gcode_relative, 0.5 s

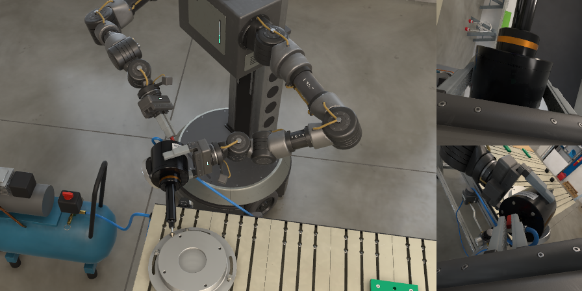R 494 316 973, 8 90 -42, 73 23 64, 10. L 556 402 945, 96 -29 -6, 6 -2 100, 106. Camera 1070 1290 2277, -39 -50 -77, -80 60 2

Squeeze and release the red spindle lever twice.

T1 G91 G1 X0.2 Y0.0 Z0.6 A0.1 B0.0 C0.0 S56.1
T2 G91 G1 X0.0 Y0.0 Z0.0 A0.0 B0.0 C0.0 S96.6
